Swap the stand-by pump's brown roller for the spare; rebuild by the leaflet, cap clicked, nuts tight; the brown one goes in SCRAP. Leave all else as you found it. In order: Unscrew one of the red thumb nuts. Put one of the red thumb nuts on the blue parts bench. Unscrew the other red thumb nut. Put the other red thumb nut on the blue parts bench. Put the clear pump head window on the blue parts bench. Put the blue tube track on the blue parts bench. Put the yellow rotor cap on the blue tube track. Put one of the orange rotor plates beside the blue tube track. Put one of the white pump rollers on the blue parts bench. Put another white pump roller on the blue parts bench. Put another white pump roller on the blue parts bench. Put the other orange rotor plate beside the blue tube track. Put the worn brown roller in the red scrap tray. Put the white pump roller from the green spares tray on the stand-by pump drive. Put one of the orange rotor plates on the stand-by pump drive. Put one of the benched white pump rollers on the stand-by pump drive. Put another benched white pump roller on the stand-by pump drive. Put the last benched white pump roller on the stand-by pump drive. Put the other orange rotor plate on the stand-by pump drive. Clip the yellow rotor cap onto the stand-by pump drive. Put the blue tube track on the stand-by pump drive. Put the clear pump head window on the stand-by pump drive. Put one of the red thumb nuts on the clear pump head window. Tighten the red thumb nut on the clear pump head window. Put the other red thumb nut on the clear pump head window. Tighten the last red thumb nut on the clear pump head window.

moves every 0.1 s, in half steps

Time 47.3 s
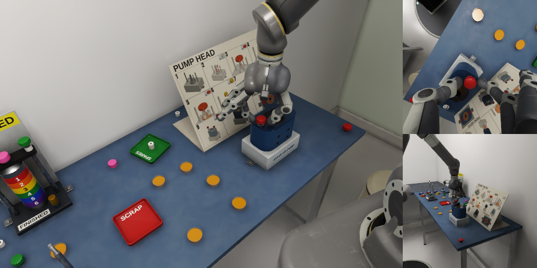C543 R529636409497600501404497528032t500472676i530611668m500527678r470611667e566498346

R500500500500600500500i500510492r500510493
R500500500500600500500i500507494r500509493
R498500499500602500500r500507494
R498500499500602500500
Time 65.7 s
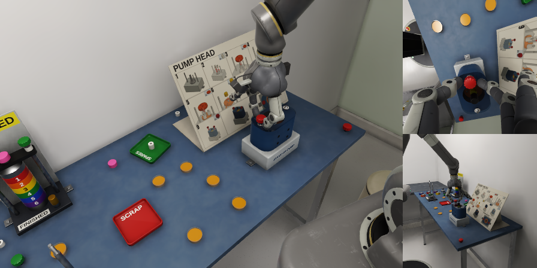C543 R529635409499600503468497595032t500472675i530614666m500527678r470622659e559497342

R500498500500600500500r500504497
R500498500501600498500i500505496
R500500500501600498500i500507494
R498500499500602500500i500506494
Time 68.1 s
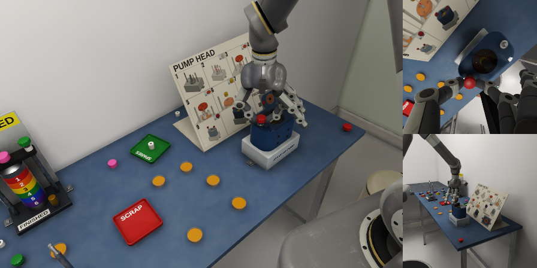C543 R529635409504600499600496492021t500476675i530609669m500520677r470611668e543498340

R500498500500392500500t500521492i500492505m500469486r500492505
R501498498500394500500t500520492i500492505m500470486r500492505
R501498498499394502500i500492505m500471487r500492505
R501498498499394502500t500519493m500472488
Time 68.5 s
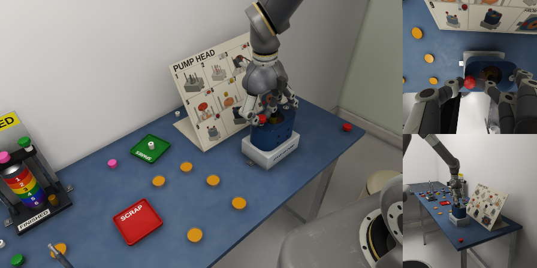C543 R529635409503600502573497568021t500476675i530600674m500521677r470601674e549497340

R501498498500394500500t500518493i500497501m500473488r500497501
R501498498500398500500i500499500m500473489r500499500e534498505
R501498498499400502500t500517494i500499500m500474489r500499500
R501498498499400502500i500497501r500497501
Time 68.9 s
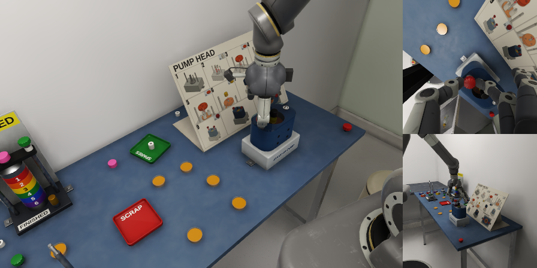C543 R529635409500600503503497600022t500476675i530598675m500521677r470598675e555497341

R501500498500400500500m500475490
R501500498500398500500t500516494m500476490r500497501
R501498498500398500500
R501500498500400500500t500515495i500499500m500477491
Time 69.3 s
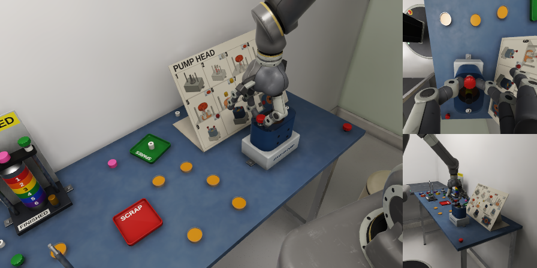C543 R529635409498600503431496572022t500476675i530595676m500521677r470595676e561497343

R501500498498400499500
R501498498498398499500t500514495m500478491
R501500498497398500500
R501500498499400502500t500513495m500480492
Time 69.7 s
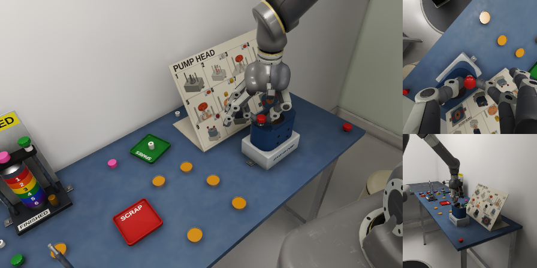C543 R529635409497600500401497513022t500476675i530594676m500521677r470595676e567498346

R501500498500398500500t500512496
R501500498500396500500m500481493
R500500500500412500500
R500500500500438500500
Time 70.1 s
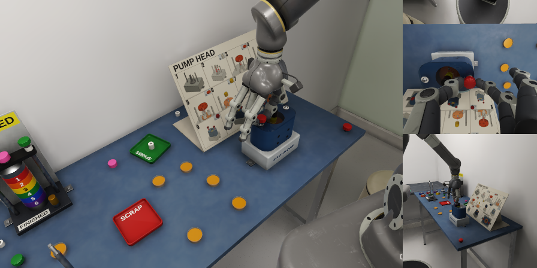C543 R529635409497600498422496437022t500476675i530594676m500521677r470595676e572500348

R500500500500466500500
R500500500500488500500
hold
hold
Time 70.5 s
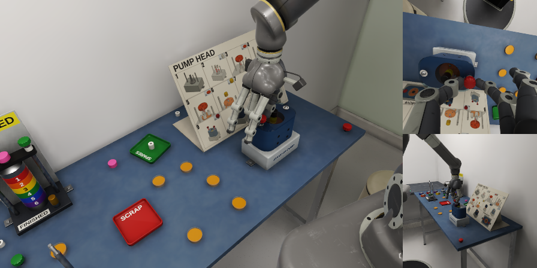C543 R529635409497600497429496430022t500476675i530594676m500521677r470595676e573501349

R500482500t500511496m500482493
R498466496
R486474485
R472496471500498500500t500512496
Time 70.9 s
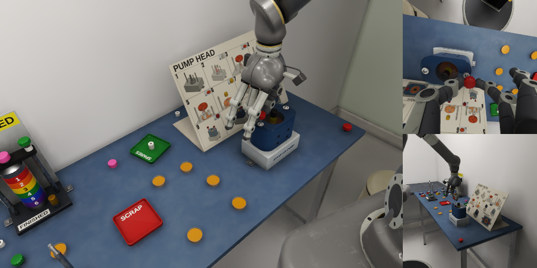C543 R527630407497600498429496430022t500476675i530594676m500521677r470595676e573499346

R454528458498494499500
R443554445498492499500
R440568443500490500500
R443574445502490501500
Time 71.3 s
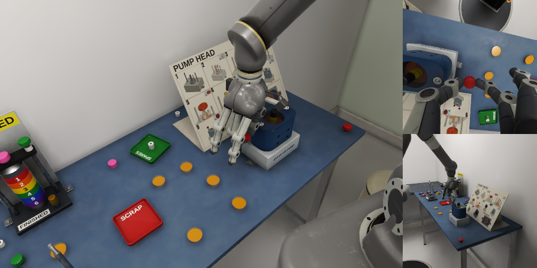C543 R516640396498600497433496426022t500476675i530594676m500521677r470595676e567501349

R451582451502492501500e464532548
R458586459500492500500
R468588469500492500500
R481588478500492500500
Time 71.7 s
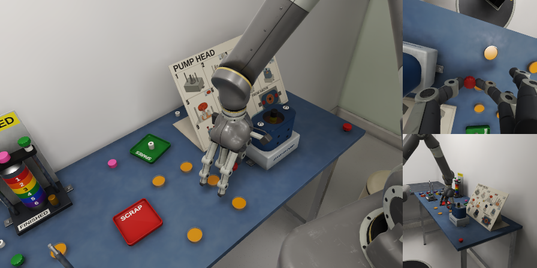C543 R507662386499600497438497422022t500476675i530594676m500521677r470595676e557509361

R491572488
R497550498
R500528500
R500514500
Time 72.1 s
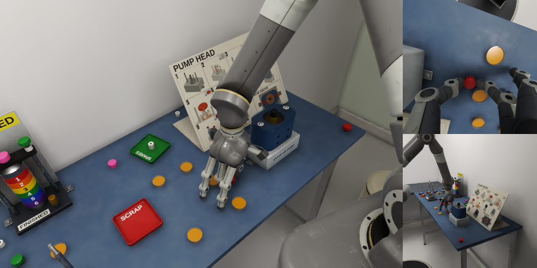C543 R506672386499600497439496421022t500476675i530594676m500521677r470595676e550516367

R502506501502500501500
hold
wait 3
R500500500t500506498m500491497
R500502500t500501500m500499500
